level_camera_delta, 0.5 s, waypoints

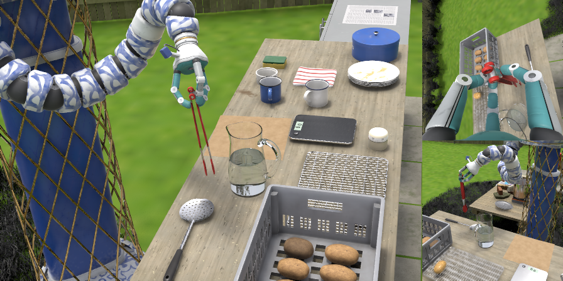R -86 704 1330, 15 67 -73, -39 72 58, 8, tips 0 -5 145, 23 11 146, -5 3 145. Camera 1120, -4 53 85, 100 8 0

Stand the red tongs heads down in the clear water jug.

R599435649488469511492t500515491i476488487m521487483
